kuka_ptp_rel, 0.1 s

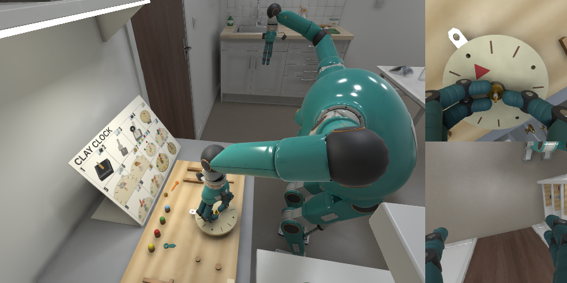R joints 7 107 47 96 -70 114 112, 386 -471 263, 0 0 -100, 0 100 0, 126, tips 0 -75 146, 12 74 147, -12 74 147. L joints 54 122 -49 120 -72 61 -99, 359 463 44, -1 1 -100, -50 -87 0, 12, tips 0 16 129, 12 -14 131, -12 -12 131. Torso joints 385. Base. Camera 208 841 645, 30 -73 -61, -93 -36 -3

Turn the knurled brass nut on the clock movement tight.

R: PTP_REL {A1 0.01, A2 -0.07, A3 0.03, A4 0.00, A5 -0.05, A6 0.05, A7 -0.03}
L: GRIP(19.1)
L: SET_thumb({thumb_x 0.0, thumb_y 1.5, thumb_z 0.0})
L: SET_index({index_x 0.0, index_y -1.2, index_z 0.0})
L: SET_middle({middle_x 0.0, middle_y -1.8, middle_z -0.1})
